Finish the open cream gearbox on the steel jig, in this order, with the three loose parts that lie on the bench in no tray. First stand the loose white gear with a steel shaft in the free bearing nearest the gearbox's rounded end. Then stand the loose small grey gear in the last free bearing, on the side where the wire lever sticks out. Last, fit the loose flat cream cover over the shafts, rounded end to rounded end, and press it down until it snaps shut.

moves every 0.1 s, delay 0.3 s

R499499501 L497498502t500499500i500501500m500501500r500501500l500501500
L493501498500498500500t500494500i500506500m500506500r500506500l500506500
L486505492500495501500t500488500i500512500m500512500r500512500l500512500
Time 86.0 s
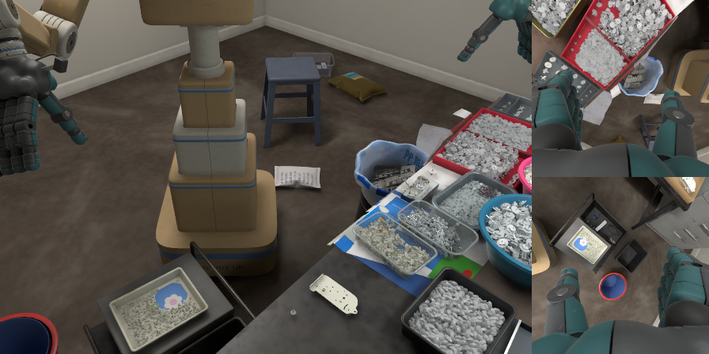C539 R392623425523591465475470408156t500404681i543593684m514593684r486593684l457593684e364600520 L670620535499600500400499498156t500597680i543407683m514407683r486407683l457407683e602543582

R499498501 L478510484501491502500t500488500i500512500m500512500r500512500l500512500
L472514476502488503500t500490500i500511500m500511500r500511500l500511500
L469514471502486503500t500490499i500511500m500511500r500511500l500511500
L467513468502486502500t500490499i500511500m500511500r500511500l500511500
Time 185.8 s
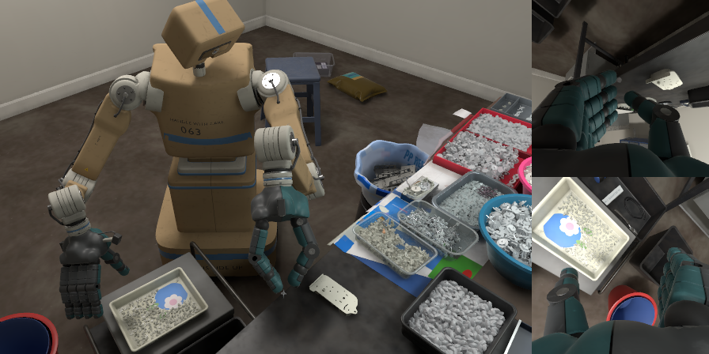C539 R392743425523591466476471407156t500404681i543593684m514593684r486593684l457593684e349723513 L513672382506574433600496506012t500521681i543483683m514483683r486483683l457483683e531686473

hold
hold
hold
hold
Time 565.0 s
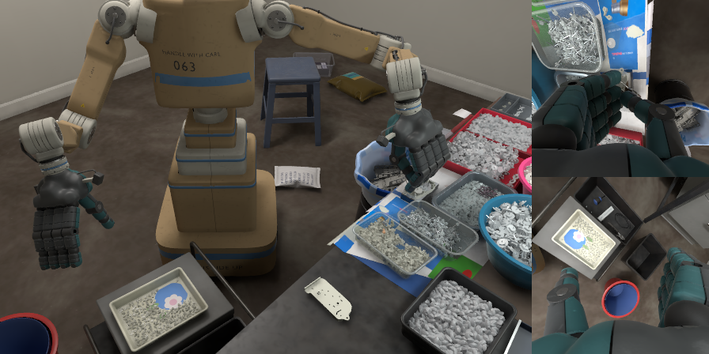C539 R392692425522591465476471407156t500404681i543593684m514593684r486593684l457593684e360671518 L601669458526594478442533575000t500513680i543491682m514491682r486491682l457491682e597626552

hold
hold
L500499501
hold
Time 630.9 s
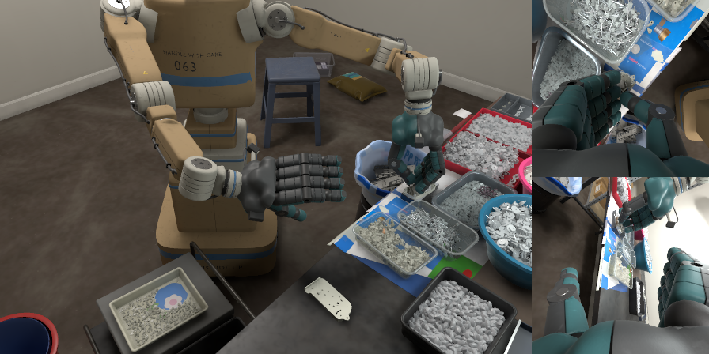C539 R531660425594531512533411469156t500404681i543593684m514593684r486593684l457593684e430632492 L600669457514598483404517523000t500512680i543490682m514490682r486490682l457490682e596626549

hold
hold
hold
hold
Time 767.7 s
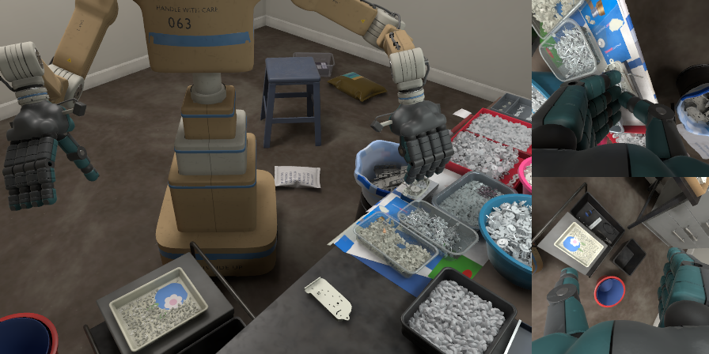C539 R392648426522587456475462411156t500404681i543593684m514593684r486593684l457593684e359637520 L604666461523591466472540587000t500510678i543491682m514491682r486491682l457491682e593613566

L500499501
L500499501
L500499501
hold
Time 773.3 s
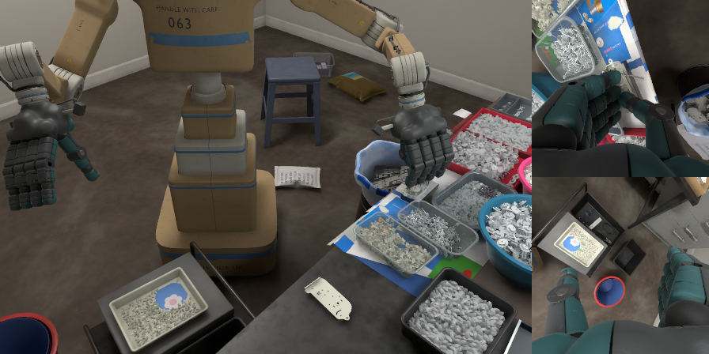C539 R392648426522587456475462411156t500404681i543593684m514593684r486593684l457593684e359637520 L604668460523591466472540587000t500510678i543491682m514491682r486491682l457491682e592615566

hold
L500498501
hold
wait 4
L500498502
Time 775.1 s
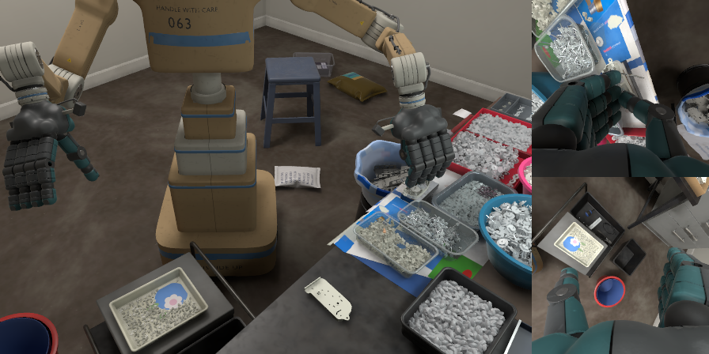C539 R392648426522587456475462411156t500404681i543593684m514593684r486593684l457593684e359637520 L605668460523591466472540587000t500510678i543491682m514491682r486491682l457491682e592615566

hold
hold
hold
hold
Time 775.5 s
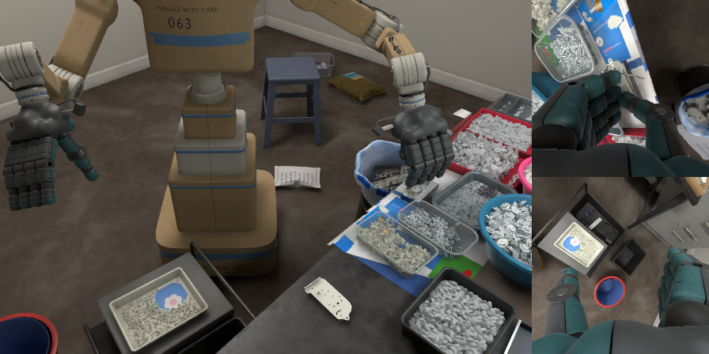C539 R392648426522587456475462411156t500404681i543593684m514593684r486593684l457593684e359637520 L605668460523591466472540587000t500510678i543491682m514491682r486491682l457491682e592615566

hold
hold
L500498501
hold
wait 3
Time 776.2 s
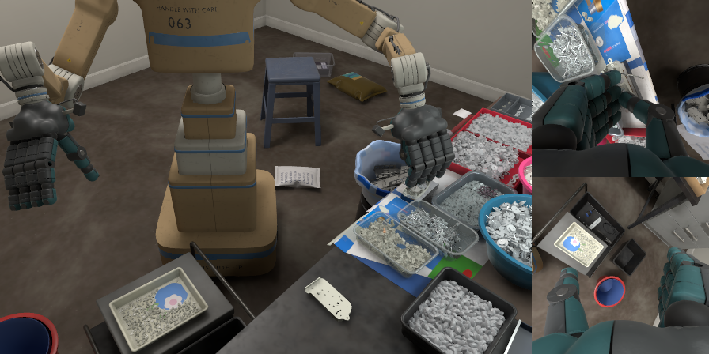C539 R392648426522587456475462411156t500404681i543593684m514593684r486593684l457593684e359637520 L605668460523591466472540587000t500510678i543491682m514491682r486491682l457491682e592615566

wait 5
Lt500503501
hold
hold
Lt500503502
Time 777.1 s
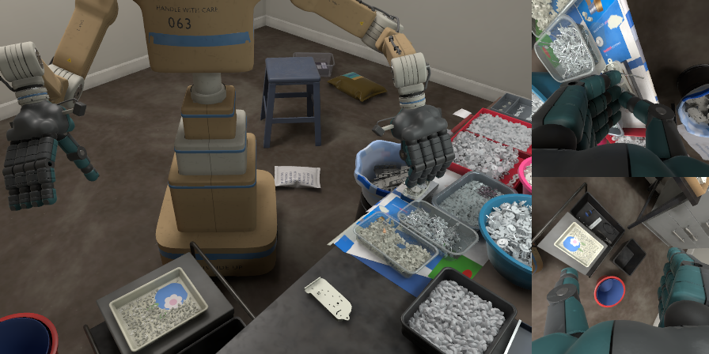C539 R392648426522587456475462411156t500404681i543593684m514593684r486593684l457593684e359637520 L605668460523591466472540587000t500510678i543491682m514491682r486491682l457491682e592615566

Lt500503501
hold
Lt500502501
hold
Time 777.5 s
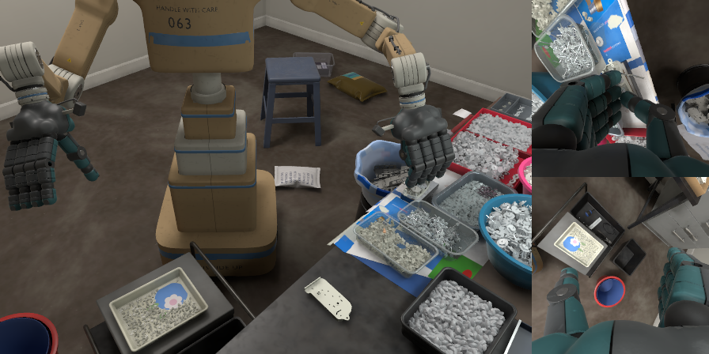C539 R392648426522587456475462411156t500404681i543593684m514593684r486593684l457593684e359637520 L605668460523591466472540587000t500513680i543491682m514491682r486491682l457491682e592615566

hold
L500499502
hold
hold
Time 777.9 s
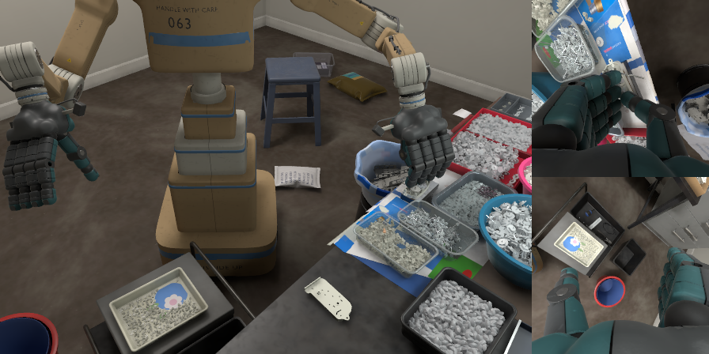C539 R392648426522587456475462411156t500404681i543593684m514593684r486593684l457593684e359637520 L605668460523591466472540587000t500514680i543491682m514491682r486491682l457491682e592615566

Lt500501500
hold
hold
hold
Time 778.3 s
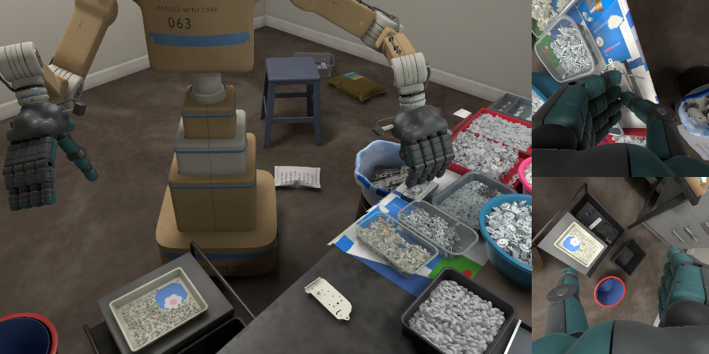C539 R392648426522587456475462411156t500404681i543593684m514593684r486593684l457593684e359637520 L605668460523591466472540587000t500514680i543491682m514491682r486491682l457491682e592615566

Li500499500m500499500r500499500l500499500
hold
hold
Lt500501501
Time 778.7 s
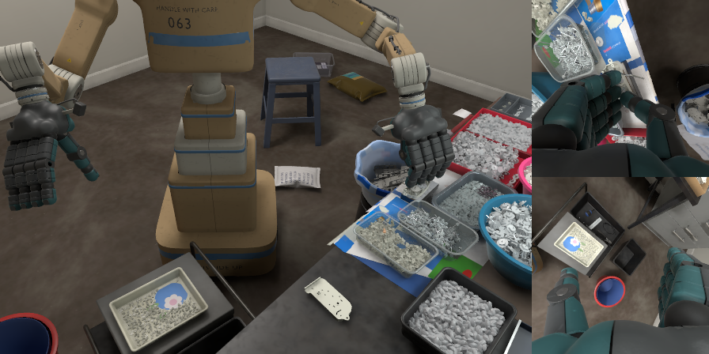C539 R392648426522587456475462411156t500404681i543593684m514593684r486593684l457593684e359637520 L605669460523591466472540587000t500513679i543491682m514491682r486491682l457491682e592615566

hold
Li500501500m500501500r500501500l500501500
hold
Lt500501500
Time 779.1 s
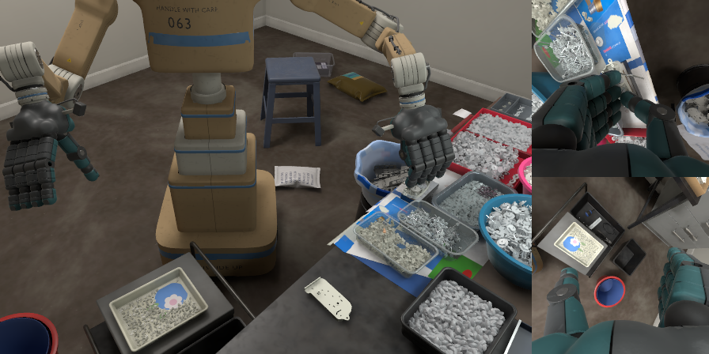C539 R392648426522587456475462411156t500404681i543593684m514593684r486593684l457593684e359637520 L605669460523591466472540587000t500513679i543491682m514491682r486491682l457491682e592615566

hold
hold
Li500499500m500499500r500499500l500499500
hold
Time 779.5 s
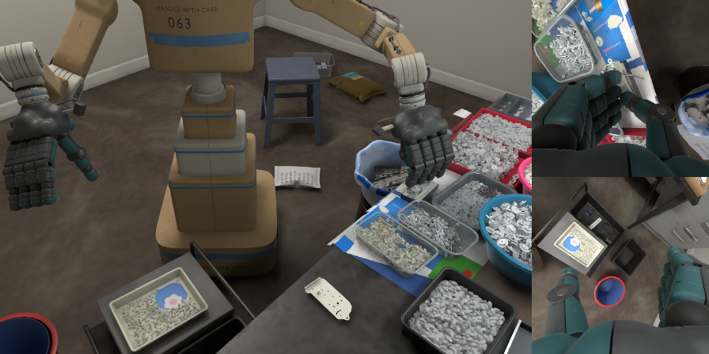C539 R392648426522587456475462411156t500404681i543593684m514593684r486593684l457593684e359637520 L605669460523591466472540587000t500513680i543491682m514491682r486491682l457491682e592615566

hold
L500497501
hold
L499496501
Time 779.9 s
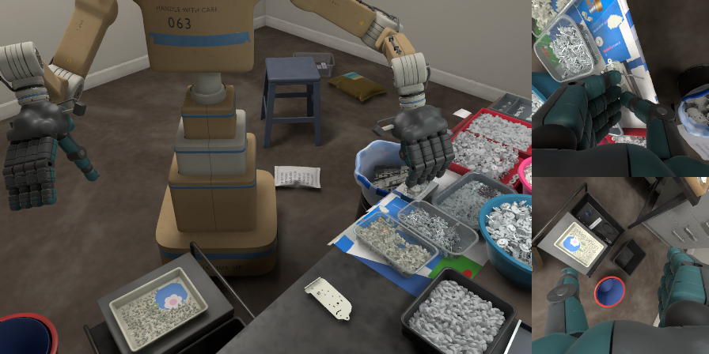C539 R392648426522587456475462411156t500404681i543593684m514593684r486593684l457593684e359637520 L605669460523591466472540587000t500513679i543491682m514491682r486491682l457491682e592615566

L499495501
L499493501
L499492501
L499490501
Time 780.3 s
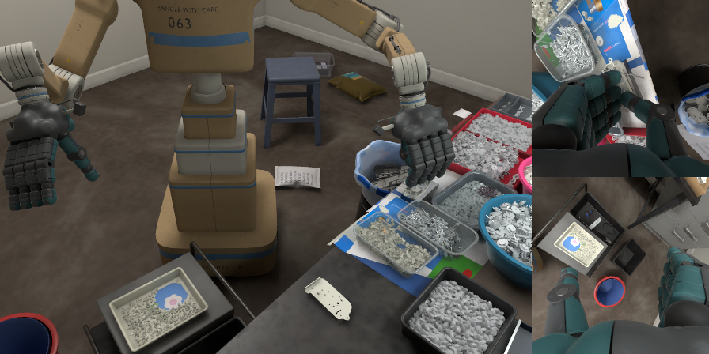C539 R392648426522587456475462411156t500404681i543593684m514593684r486593684l457593684e359637520 L605668460523591466472540587000t500513679i543491682m514491682r486491682l457491682e592615566

L498488502
L497486502
L496486503
L494485503
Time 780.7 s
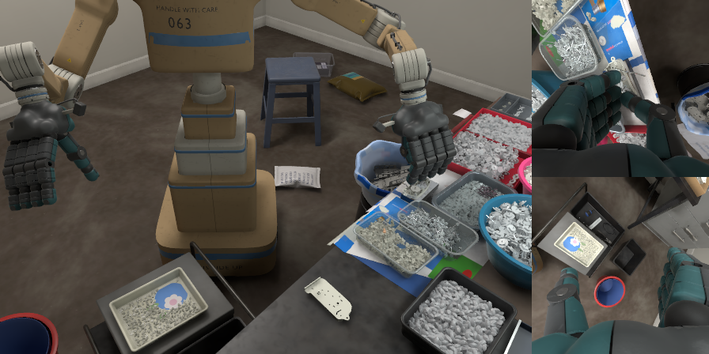C539 R392648426522587456475462411156t500404681i543593684m514593684r486593684l457593684e359637520 L605665460524591466472540587000t500513679i543491682m514491682r486491682l457491682e593613566

L491486504
L491489503
L493492503
L496495502
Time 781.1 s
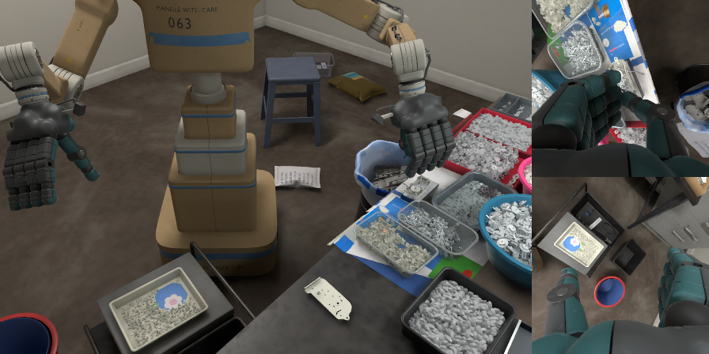C539 R392648426522587456475462411156t500404681i543593684m514593684r486593684l457593684e359637520 L603660461523591466472540587000t500513679i543491682m514491682r486491682l457491682e594609566

hold
hold
hold
hold
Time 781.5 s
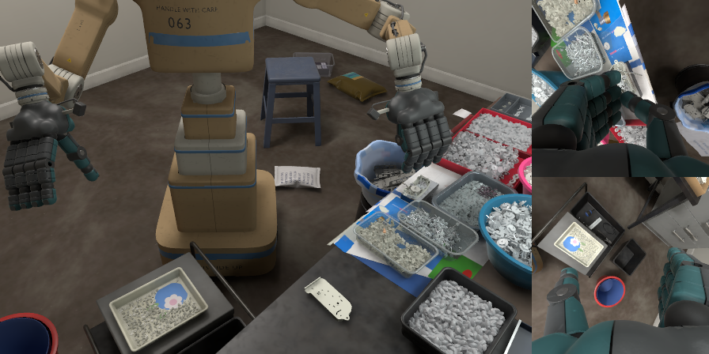C539 R392648426522587456475462411156t500404681i543593684m514593684r486593684l457593684e359637520 L600658461524591466472540587000t500513679i543491682m514491682r486491682l457491682e595607567

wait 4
L493493494499499500500t500506501i500493501m500493501r500493501l500493501
L485488485498498500500t500509501i500490501m500490501r500490501l500490501
L478484475498497500500
L474482469498497500500
L471482466497496499500
L469483465497496499500
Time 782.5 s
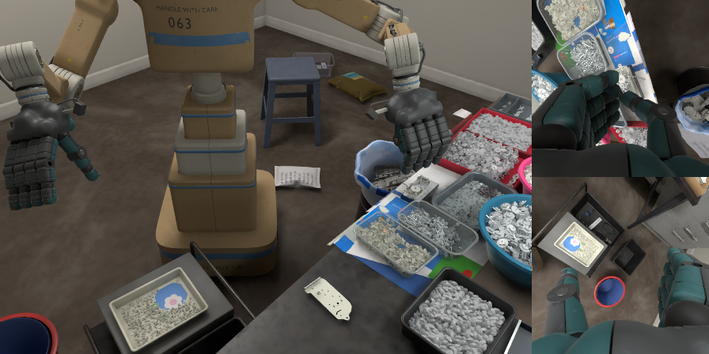C539 R392648426522587456475462411156t500404681i543593684m514593684r486593684l457593684e359637520 L598656458524591465471541586006t500517680i543485683m514485683r486485683l457485683e593610563

L469486464497496499500
L468489463497496500500
L468492463497496500500
L468492463496496499500
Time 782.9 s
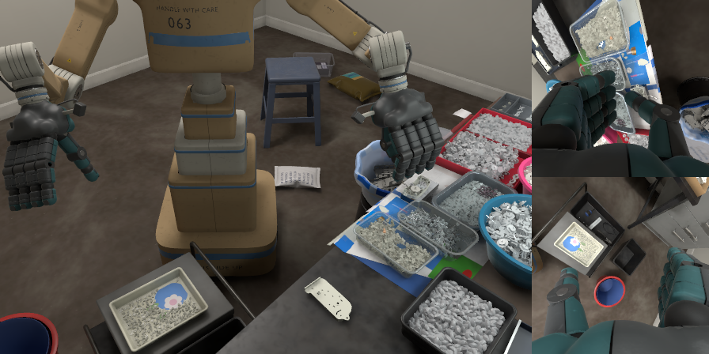C539 R392648426522587456475462411156t500404681i543593684m514593684r486593684l457593684e359637520 L586649443526589463466544583015t500522681i543481683m514481683r486481683l457481683e581621544

L468493463496496499500
L468493463496496499500
L468492463496496499500
L468492463496496500500
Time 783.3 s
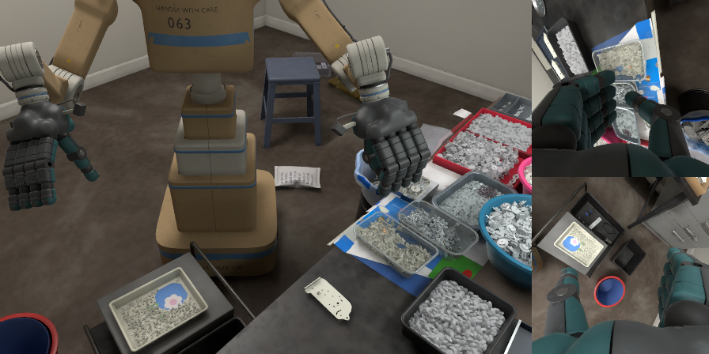C539 R392648426522587456475462411156t500404681i543593684m514593684r486593684l457593684e359637520 L572646426528588461461547579015t500522681i543481683m514481683r486481683l457481683e564626525

L469493463496496500500
L469493463496495499500
L469493463496496499500
L469492463495496500500
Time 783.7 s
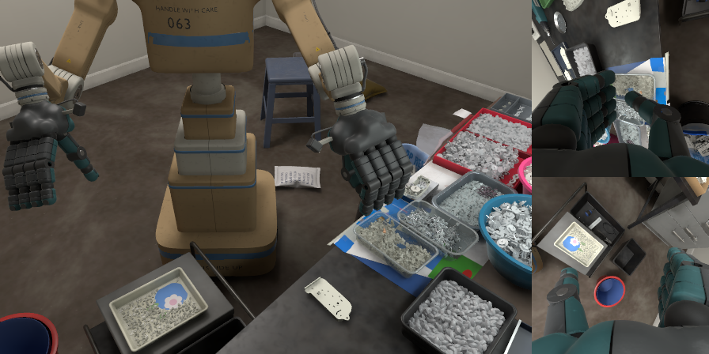C539 R392648426522587456475462411156t500404681i543593684m514593684r486593684l457593684e359637520 L558643409530586459456550574016t500522681i543481683m514481683r486481683l457481683e546624510

L470493464495496500500
L471493465496496500500
L475494470496497500500
L481494478496498500500
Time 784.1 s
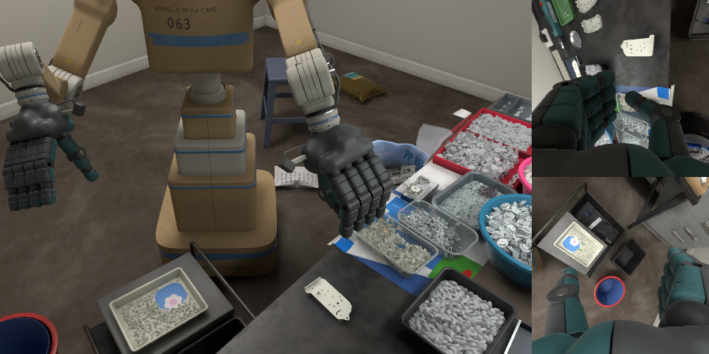C539 R392649426522587456475462411156t500404681i543593684m514593684r486593684l457593684e359637520 L545641392534584458451554569016t500522681i543481683m514481683r486481683l457481683e530614498

L491497490
L499497499
hold
L503499504
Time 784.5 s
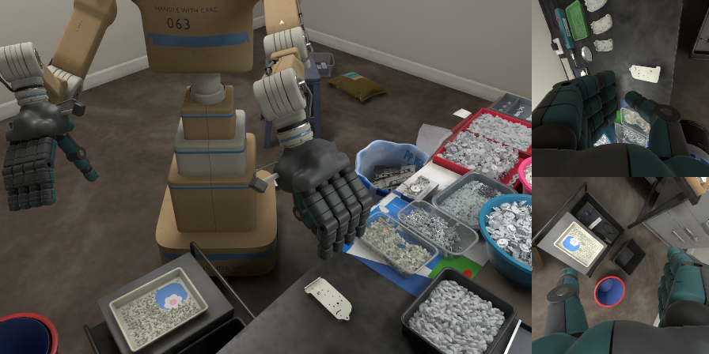C539 R391649426522587456475462411156t500404681i543593684m514593684r486593684l457593684e359637520 L533639378536583457448556564016t500522681i543481683m514481683r486481683l457481683e516596490

L502500504
R500503501e504503495 L502504504e497496497
R500511501e504511495 L501512504e498506497
R501520501501500500500e503519496 L501521505e498515496
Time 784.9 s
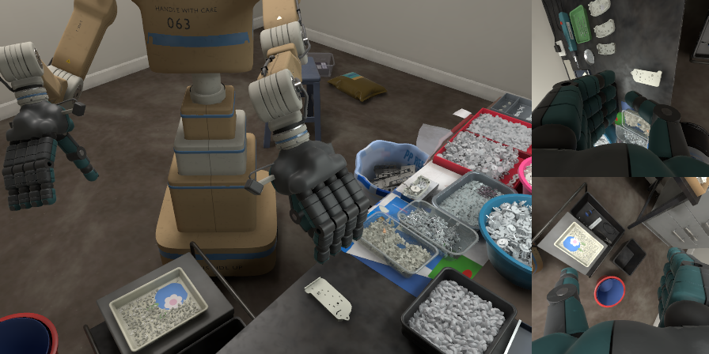C539 R391648426522587456475462411156t500404681i543593684m514593684r486593684l457593684e359637521 L532638377536582456448557564016t500522681i543481683m514481683r486481683l457481683e515595489

R501524501e504522497 L501525504500500500500e498518496
R501523501e503522497 L501522503e498517496
R500518502e501520496 L501518503e498516496
R500516502e501519495 L501516504e499516496
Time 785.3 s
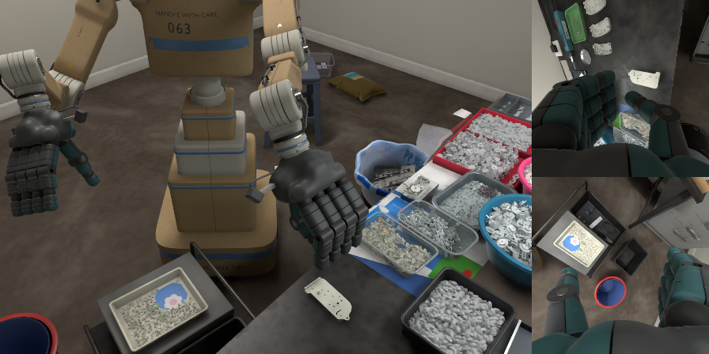C539 R391654426522588457475463411156t500404681i543593684m514593684r486593684l457593684e359642520 L532644377536582456448557564016t500522681i543481683m514481683r486481683l457481683e516601489

R500516501e501519495 L501517504e499516496
R500516500e501519495 L501516503e498516495
R500514501e500518494 L501513503e499516495
R500508501e500515492 L500507503e499513495
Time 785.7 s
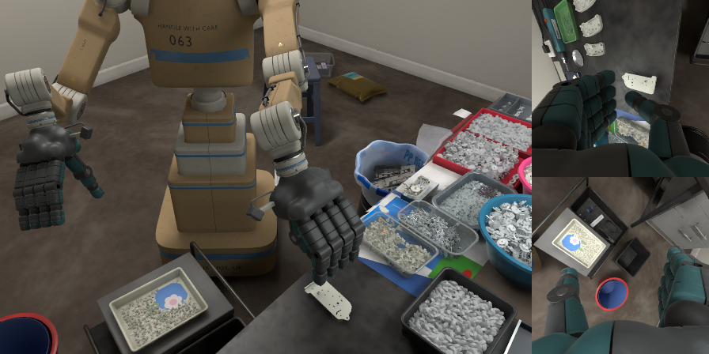C539 R391664426522588457475463411156t500404681i543593684m514593684r486593684l457593684e358651520 L532654377536582456448557564016t500522681i543481683m514481683r486481683l457481683e517613489

R501500501499500500500
L500496502
L501496503
hold
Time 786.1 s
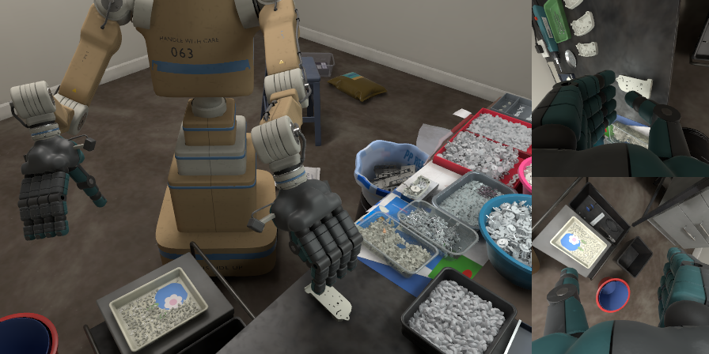C539 R391671426522588457475463411156t500404681i543593684m514593684r486593684l457593684e357659519 L533661377536582456448557564016t500522681i543481683m514481683r486481683l457481683e518624488

hold
hold
hold
hold
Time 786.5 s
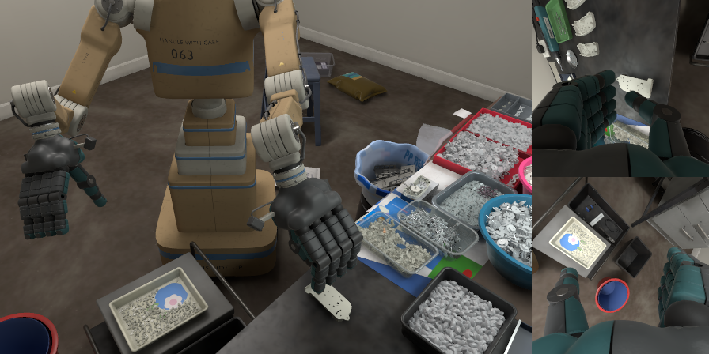C539 R391670426522587457475462411156t500404681i543593684m514593684r486593684l457593684e356659519 L533660377536582456448557564016t500522681i543481683m514481683r486481683l457481683e518624488

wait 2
L504508498
L507518494
L508522494
L507519496499501500500
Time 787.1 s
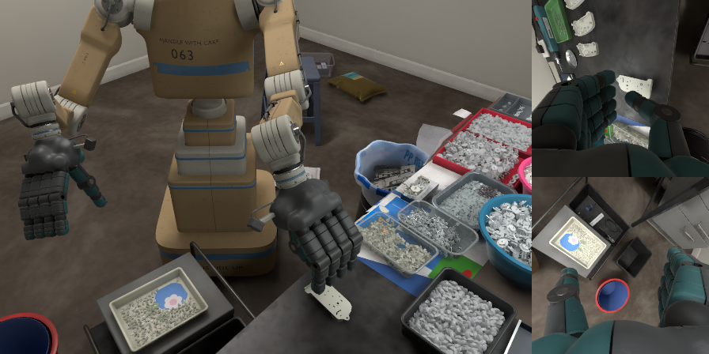C539 R391670426522587457475462411156t500404681i543593684m514593684r486593684l457593684e356659519 L533660377536582456448557564016t500522681i543481683m514481683r486481683l457481683e518624488

L504513499
L502506503
L500503505
L501504506
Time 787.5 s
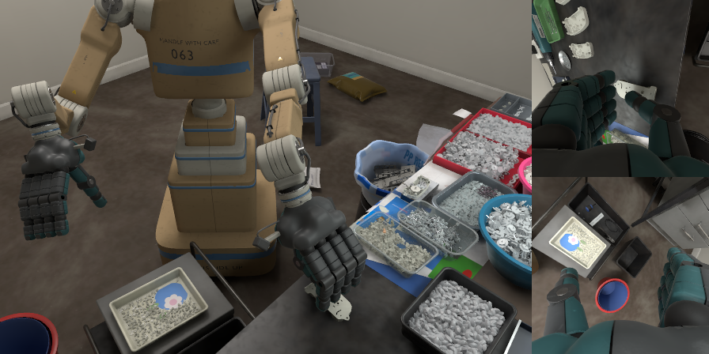C539 R391670426522587457475462411156t500404681i543593684m514593684r486593684l457593684e356659519 L535670373536582456448557564016t500522681i543481683m514481683r486481683l457481683e516619486

L501501505
hold
hold
Lt500502500
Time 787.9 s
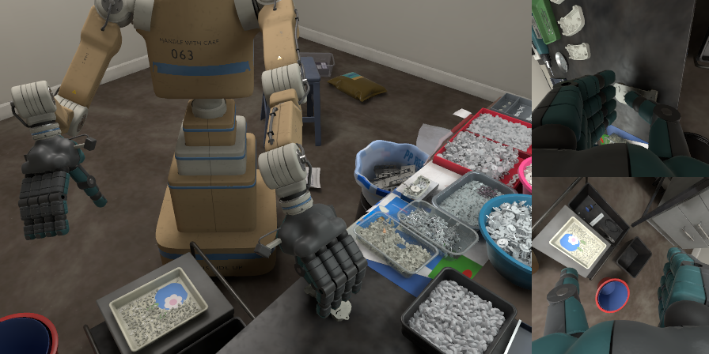C539 R392670426522587457475462411156t500404681i543593684m514593684r486593684l457593684e356659519 L536672373536582456449557564015t500522680i543481683m514481683r486481683l457481683e516619486

hold
hold
hold
Lt500503501
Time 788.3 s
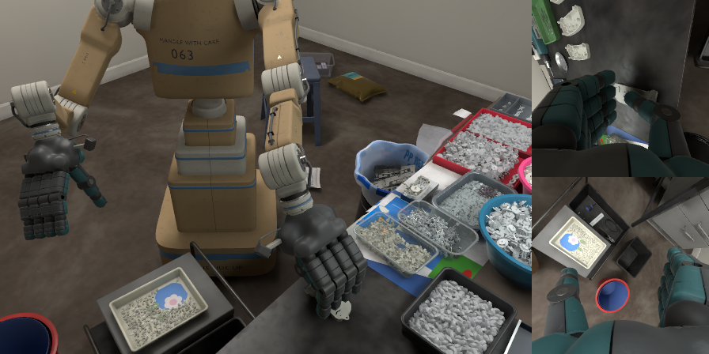C539 R391670426522587457475462411156t500404681i543593684m514593684r486593684l457593684e356659519 L536673372536582456449557564015t500521680i543481683m514481683r486481683l457481683e516618486

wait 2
L501500506
L498501508
L494501513t500503501
L490501518
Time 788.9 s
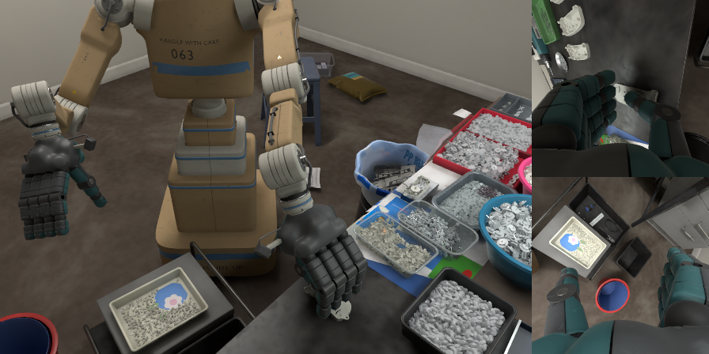C539 R391670426522587457475462411156t500404681i543593684m514593684r486593684l457593684e356659519 L536673372536582456449557564015t500522680i543481683m514481683r486481683l457481683e516618486

L490501519
L489501518t500504501
L489501518
L491501515
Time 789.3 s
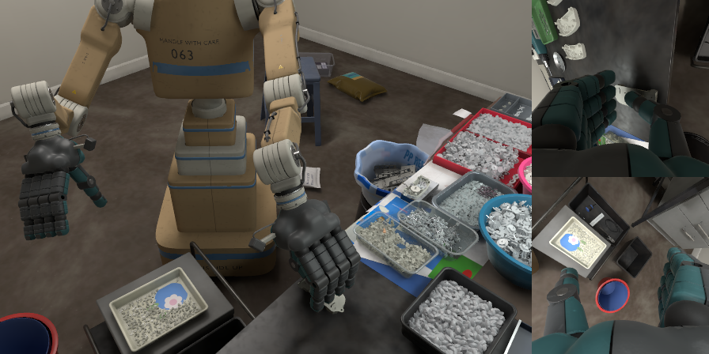C539 R391670426522587457475462411156t500404681i543593684m514593684r486593684l457593684e356659519 L532673377535582455449557564015t500522680i543481683m514481683r486481683l457481683e517627489

Lt500504501
Lt500504502
hold
hold
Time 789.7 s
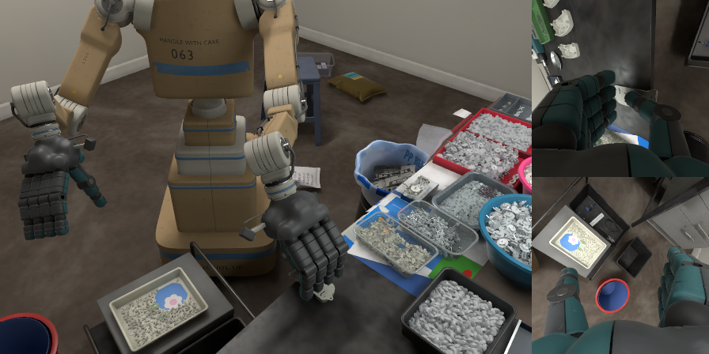C539 R391670426522587457475462411156t500404681i543593684m514593684r486593684l457593684e356659519 L528672382536582455449558564015t500522680i543481683m514481683r486481683l457481683e517637493

L501502503
L500498504
L497491507501499501500
L491487512502498502500t500504501
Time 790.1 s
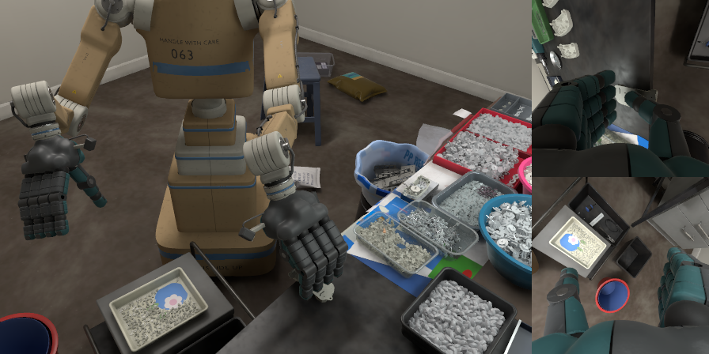C539 R391670426522587457475462411156t500404681i543593684m514593684r486593684l457593684e356659519 L528672382536582455449557564015t500522680i543481683m514481683r486481683l457481683e517636493

L483490521503496502500t500500499
L479499526503495503500t500498499
L482506524503496503500
L488512517503497502500
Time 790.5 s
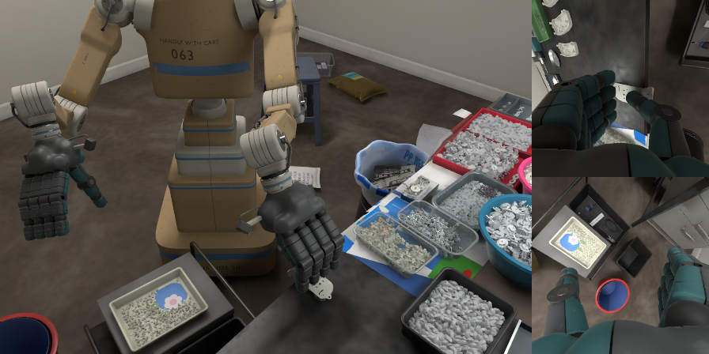C539 R392670426522587457475462411156t500404681i543593684m514593684r486593684l457593684e356659519 L525669386535584458446555564018t500525682i543481683m514481683r486481683l457481683e516637493

L495517508
L500516502
hold
L501500502
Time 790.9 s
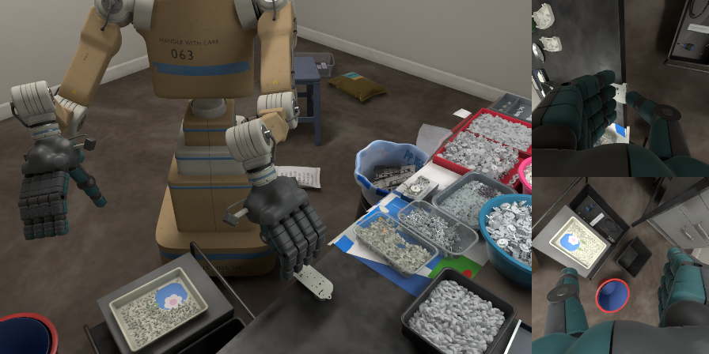C539 R391670426522587457475462411156t500404681i543593684m514593684r486593684l457593684e356659519 L518673395534586463441551563017t500523681i543481683m514481683r486481683l457481683e513643496

hold
hold
hold
hold
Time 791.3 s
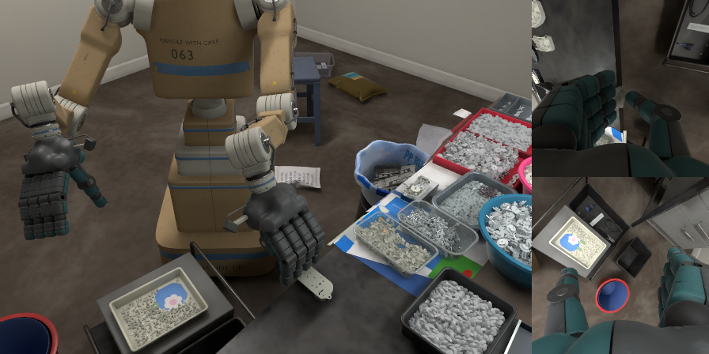C539 R391670426522587457475462411156t500404681i543593684m514593684r486593684l457593684e356659519 L518677394534586463441550563017t500523681i543481683m514481683r486481683l457481683e512644497

L502499501
hold
hold
L501498502
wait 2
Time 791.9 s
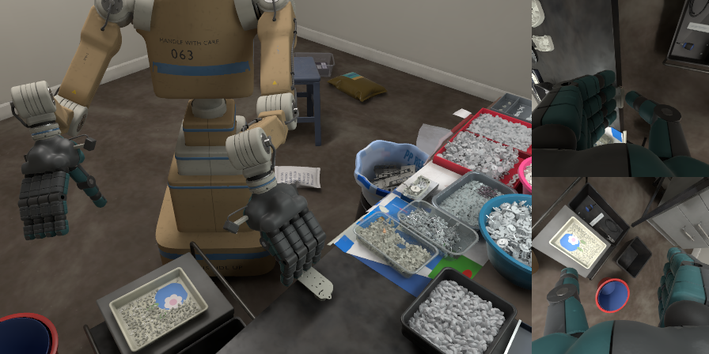C539 R391670426522587457475462411156t500404681i543593684m514593684r486593684l457593684e356659519 L519677394534586463441550563017t500523681i543481683m514481683r486481683l457481683e512644497

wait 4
L500500502497500498500
L500501502494500495500
L500502503493500493500
L500502503492501492500
L499503503491501491500
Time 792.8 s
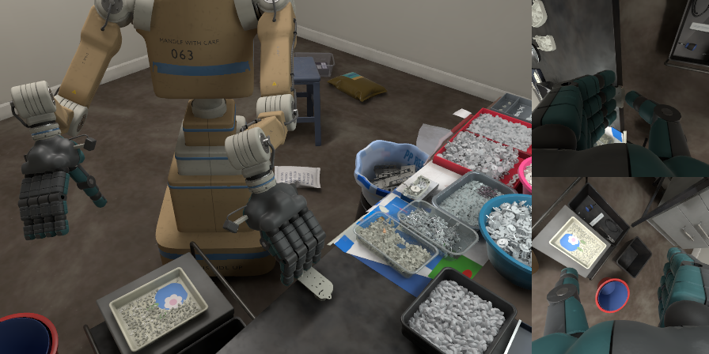C539 R391670426522587457475462411156t500404681i543593684m514593684r486593684l457593684e356659519 L519677395536585461442553562017t500523681i543481683m514481683r486481683l457481683e512645498

L499503503491500491500
L500501502492500493500
L501501502493500494500
hold
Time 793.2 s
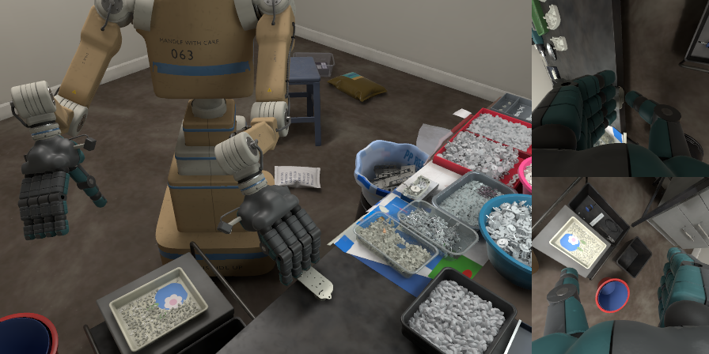C539 R391670426522587457475462411156t500404681i543593684m514593684r486593684l457593684e356659519 L518679395544576452449565556016t500523681i543481683m514481683r486481683l457481683e508653504

hold
hold
hold
hold
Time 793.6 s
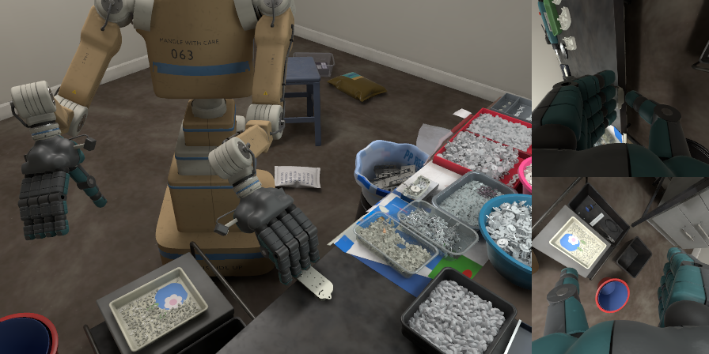C539 R391670426522587457475462411156t500404681i543593684m514593684r486593684l457593684e357659519 L518679395551567445455574549016t500523681i543481683m514481683r486481683l457481683e504658509

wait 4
Lt500494499i500504500m500504500r500504500l500504500
hold
Lt500494500i500504500m500504500r500504500l500504500
L500499502t500495500i500505500m500499500r500505500l500505500
Lt500501500i500505500r500505500l500505500
L501500501500500500500i500505500r500505500l500505500
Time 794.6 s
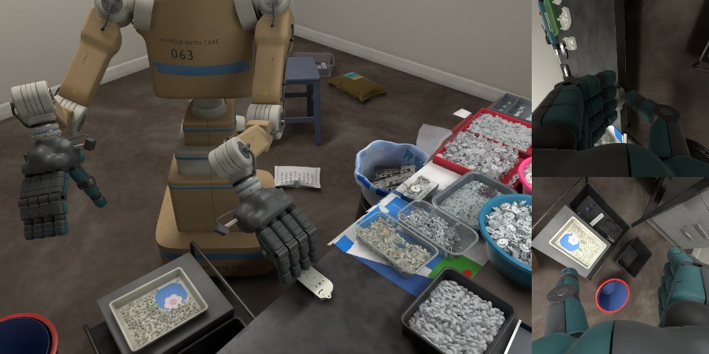C539 R391670426522587457475462411156t500404681i543593684m514593684r486593684l457593684e357659519 L518679395551567445455574549013t500521680i543482683m514482683r486482683l457482683e504658509

Li500506500r500506500l500506500
hold
Li500506500r500506500l500506500
Li500507499r500507499l500507499
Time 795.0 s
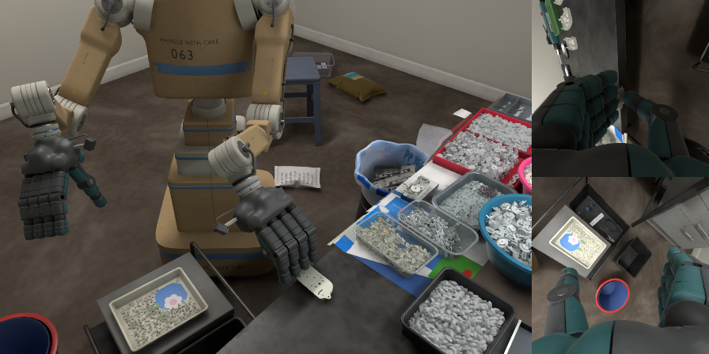C539 R391670426522587457475462411156t500404681i543593684m514593684r486593684l457593684e357659519 L518679395551566445455575549008t500519681i543485684m514485684r486485684l457485684e504658509

L500502502t500496499i500503499m500503499r500503499l500503499
Lt500495498
hold
hold
L501501502
